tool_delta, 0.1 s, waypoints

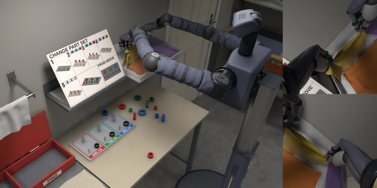R 65 925 1776, -15 98 11, -80 -18 57, 0, tips 16 40 124, 21 51 126, 4 47 125, -12 47 122, -27 49 110. L -47 921 1635, -8 99 12, 53 14 -84, 0, tips 15 -45 122, 22 -56 126, 5 -54 125, -13 -48 122, -27 -50 109. Base. Camera 1431, 3 62 79, 100 -4 0

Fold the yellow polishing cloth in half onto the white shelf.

R500498503500500500501t505538477i496475487m501488493l500500500 L501502501500500500500t505468481i497523490m500511494r500499500l500499500 B500500500
